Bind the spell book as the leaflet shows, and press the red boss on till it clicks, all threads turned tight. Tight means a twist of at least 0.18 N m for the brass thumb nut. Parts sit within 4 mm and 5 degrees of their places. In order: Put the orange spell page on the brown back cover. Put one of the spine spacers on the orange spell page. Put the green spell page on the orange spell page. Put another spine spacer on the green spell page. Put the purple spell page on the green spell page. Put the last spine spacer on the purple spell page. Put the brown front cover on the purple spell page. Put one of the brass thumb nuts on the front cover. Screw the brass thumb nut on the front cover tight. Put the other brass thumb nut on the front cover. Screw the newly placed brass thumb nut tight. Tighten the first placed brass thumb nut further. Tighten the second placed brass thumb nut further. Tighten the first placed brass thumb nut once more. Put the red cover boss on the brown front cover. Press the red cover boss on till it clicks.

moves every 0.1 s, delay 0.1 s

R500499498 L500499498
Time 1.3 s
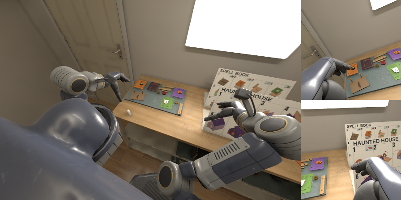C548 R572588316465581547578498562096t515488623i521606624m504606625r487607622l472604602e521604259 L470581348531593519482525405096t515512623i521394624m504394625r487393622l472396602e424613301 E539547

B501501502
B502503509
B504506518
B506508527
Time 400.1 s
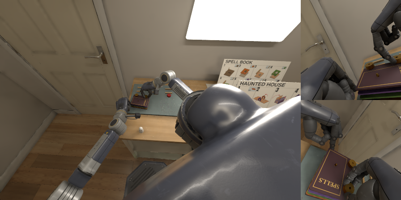C552 R496637370493600501409493540011t510533624i526557626m505562626r491540559l478540554e576607308 L466641358514579560521557421000t521456580i518453624m506456575r490460566l478461560e425620238 E459552

Rt501498499i499503499m501503499
Rt501498499i499505500m500503499r500500501l501500501
Rt503489500i499514500m501511499r500500503l501499503
R499499498t504490501i499514501m501509500r499500505l501499504
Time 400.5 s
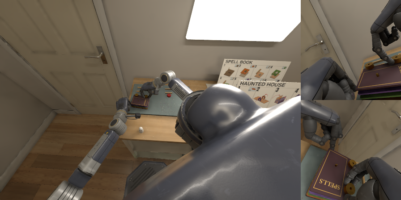C552 R496637370493600500409493540022t510528623i525564625m505568625r491540561l478540555e576608308 L467641358514579560521557421000t521456580i518453624m506456575r490460566l478461560e425620238 E459552

Ri499511500
Rt503496501m500502500r499501503l500500502
hold
Rt501499500r500500501l501500501
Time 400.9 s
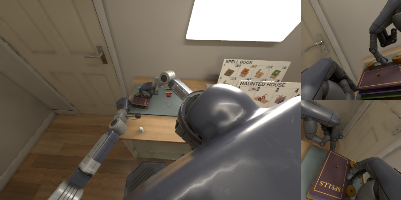C552 R496637370493600500408493540039t514520625i524574625m506575625r490540565l478539559e576607308 L467641358514579560521557421000t521456580i518453624m506456575r490460566l478461560e425620238 E459552

Rr500500501l501500501
R500498499
R500497499
R500492499
R500488498
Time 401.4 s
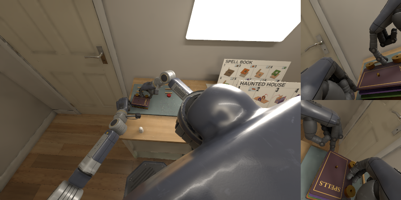C552 R496637370493600500408494540040t514520624i524574625m506575625r490540566l479539560e576607309 L467641358514579560521557421000t521456580i518454624m506457574r490460566l478461560e425620238 E459552

R500491498
hold
hold
hold
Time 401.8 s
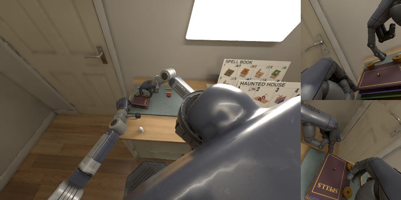C552 R496634370493600500408493540040t514520624i524574625m506575625r490540566l479539560e577606309 L467641358514579560521557421000t521456580i518454624m506457574r490460566l478461560e425620238 E459552

R500495499t501503500i500499500m500499500 L499499499
R498491499500497500500t501508499i499497500m500497499r500500498l500500498 L498499499
R489493502501485500500t501503500i500499500m500499500r501500500l500500499e496487521 L499499501
R480498505502472500500t500498500r500500501l500500501e488482533 L500499504
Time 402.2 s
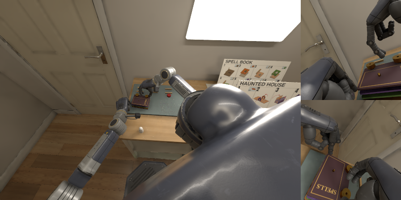C552 R494632370493600500405493530033t515525624i523572625m506573625r490540565l479539558e576603314 L466641359514579560521557421000t521456580i518454624m506457574r490460566l478461560e425619239 E459552

R476500506502466500500r500500501l500500501 L501500505
R475500506503465500500 L501500505
R475499506503465500500 L501499502
R477499505503467500500 L502498499
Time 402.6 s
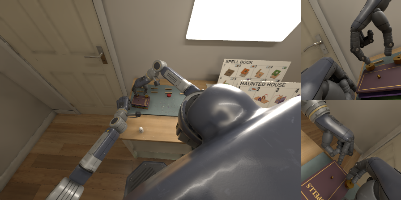C552 R483632373494600500403494478038t515520624i524573625m506573625r490540566l479539560e565596330 L467641361514579560521557420000t521456580i518454624m506457574r490460566l478461560e425618240 E459552

R486502502502480501500
R496506500
R501508499500499500500
R501507498
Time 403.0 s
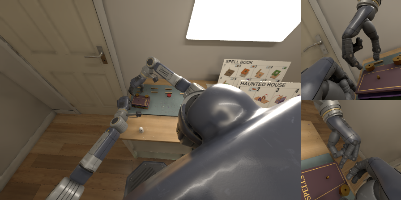C552 R480634375493600500408493461038t515520624i524573625m506573625r490540566l479539560e559594334 L468641361514579560521557421000t521456580i518454624m506457574r490460566l478461560e426618241 E459552

R500504498
Re501498501
hold
hold
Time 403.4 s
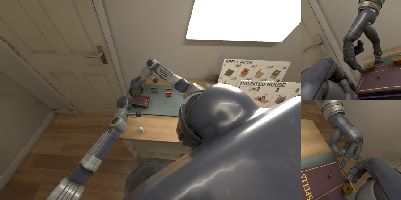C552 R480635375493600500408494461038t515520624i524573625m506573625r490540566l479539560e559594334 L468641361514579560521557421000t521456580i518454624m506457574r490460566l478461560e426618241 E459552

R500502500t500504500i500497500m500496500
R500505500t500512500i500489500m500488500 L501499498
R500504499i500489500
R500501499t500508500m500493500 L501499498
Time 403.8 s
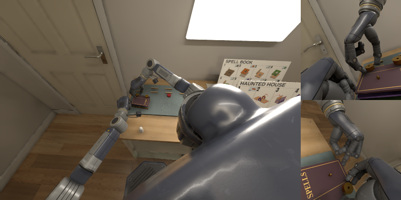C552 R480637375493600500408494461020t515529624i524565625m506564625r490540566l479539560e559594334 L468641360514579560521557421000t521456580i518454624m506457574r490460566l478461560e426619240 E459552

Rt501506498i499498499m500497498r500500499l500500499
Rt500501500i499497500m500496500r499500500l501500500
Ri499500500m500499500
R499500498500503500500t501511497i499494499m500494498r500500499l500500499
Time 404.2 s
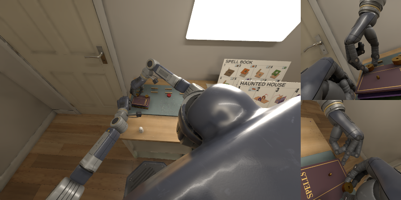C552 R480637375493600500408494461016t515531624i524562625m505561625r490540566l479539559e559594334 L468641360514579560521557421000t521456580i518454624m506457574r490460566l478461560e426619241 E459552

R499500498499516500500t502522492i498489496m500490495r501500497l500500497
R500500498498530500500t501518494i499491497m500492496l501500497
R501499498498541500500t502517494i498490497m501491496r500500497e523515477
R500500498497547500500t503519492i497488496m501488494r500500497l501501498 L501499499
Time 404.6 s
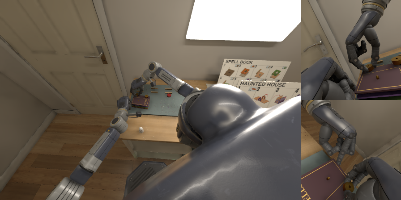C552 R480637375494600500400494500008t514537622i525560625m505562625r491540563l479539556e566599327 L468641360514579560521557421000t521456580i518453624m506457574r490460566l478461560e426619240 E459552

R499500497497548500500t505522491i496487496m500484493l500500498
R498500497497548500500t507523490m500484492r500500497l500500498
R498499499498537501500t510523491m499483492r500500497l500500498
R499498500499518501500t512521492i498492497m500484493l500501498
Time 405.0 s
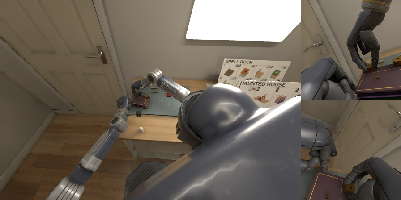C552 R480637374494600500421495561006t508537622i524556624m506562625r491540559l479539554e568606319 L467640361514579560521557421000t521456580i517453624m506456575r490460566l478461560e426618241 E459552

Rt513518494i498495498m500487495r499501498l501501498
Rt514514495i498496498m501489496l500501498
Rt512511497i498497499m501491497r499501499
Rt510508498i498497499m501491497r500501499
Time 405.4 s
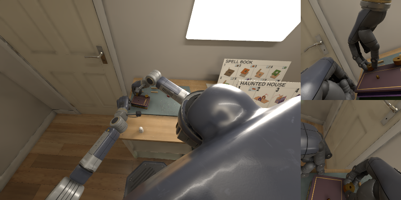C552 R480637375494600499423496564008t514537623i525558625m505562626r490541558l478541552e568606319 L467641361513579560521557421000t521456580i517453624m506456575r490460566l478461560e426618241 E459552

R499500498501501501500t507508498m501490496r500501499l500501499
Rt498503499i499498499m500491496
Rt498502500i499499500m500497499
Rt498500500i500501500m500501500r500499501l500499501
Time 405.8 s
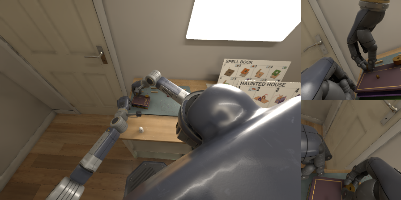C552 R480637374493600500424495565008t521536623i524557625m505561626r490541557l477542551e568606318 L468641361514579560521557421000t521456580i518453624m506456575r490460566l478461560e426618241 E459552

Rt499500499i500502500m500503500
Rt499499499i500503500m500503500
Rt498494500i500508500m501505499r500500502l501499502
Rt497487501i499514500m501509499r500500505l502499504
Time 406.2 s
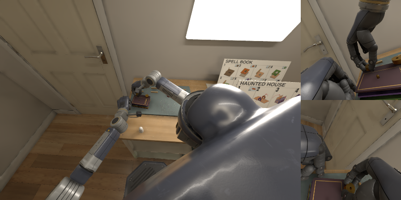C552 R480637374493600500424495565016t520533623i525562625m504567626r490540558l477540552e568607318 L468641361514579560521557421000t521456580i518453624m506456575r490460566l478461560e426618241 E459552

Rt496487501m501508499r500499505l502499505
R500499499t497490501m501505500r500500505l501500505
Rr500500504l501500503
Rt499498500l500500502
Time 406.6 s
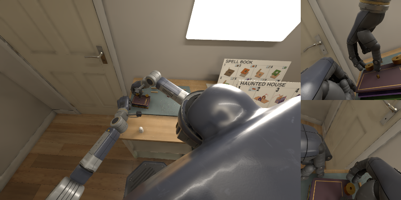C552 R480637375493600500424495565038t516520624i524574625m506574626r490540565l479539559e568607318 L468641360514579560521557421000t521456580i518453624m506457575r490460566l478461560e426618241 E459552

Rt499499500
hold
R500498499
R500497499
R500493498
R500489498
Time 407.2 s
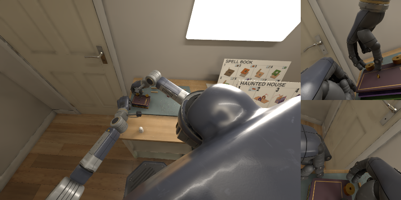C552 R480636375493600500424495565039t515520624i524574625m506574626r490540566l478539559e568606318 L468641360514579560521557421000t521456580i518454624m506457574r490460566l478461560e426618241 E459552

R500490499
hold
hold
hold
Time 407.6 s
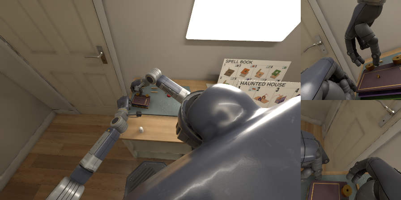C552 R480633375493600500424495565039t515520624i524574625m506574626r490540566l478539559e568605319 L468641360514579560521557421000t521456580i518454624m506457574r490460566l478461560e426618241 E459552

R501499501t500502500m500498499
R502499503500497500500t500506499i499498500m500496499r500500499l501500499
R501499502501481500500t500502500i500500501m500499500r499500500l501500500
R501500500502464500500t500499500
R501499500503457500500r500500501l500500501
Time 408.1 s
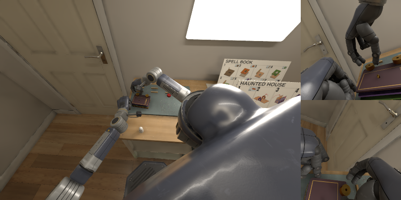C552 R480634376493600500413495548034t515523624i524573625m506572625r490540565l479539559e569602322 L468641361514579560521557421000t521456580i518454624m506457574r490460566l478461560e426618241 E459552

R500498500504455501500m500501500
R499498499504455501500e482481525
R499499498503455500500
R500499498503455500500
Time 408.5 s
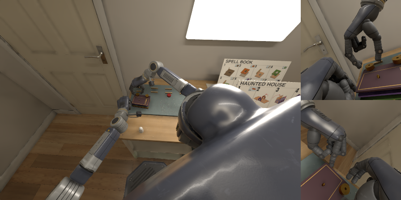C552 R480634376494600500402494483038t515521624i524574626m506573625r490540566l479539560e562594333 L468641360514579560521557421000t521456580i518454624m506457574r490460566l478461560e426619241 E459552

R499499498503458501500
R499502498502474501500
R500505499501491500500
R501504498e499497502
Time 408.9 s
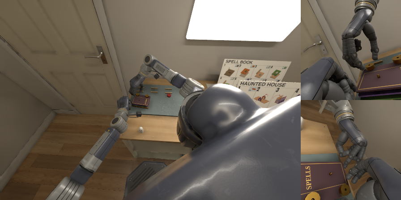C552 R480635376493600499421494439038t515521624i524574626m506573625r490540566l479539560e553590339 L468641360514579560521557421000t521456580i518454624m506457574r490460566l478461560e426619240 E459552

R501501498
R501499499501500500500
hold
R499500499t500503500i500494499m500496500
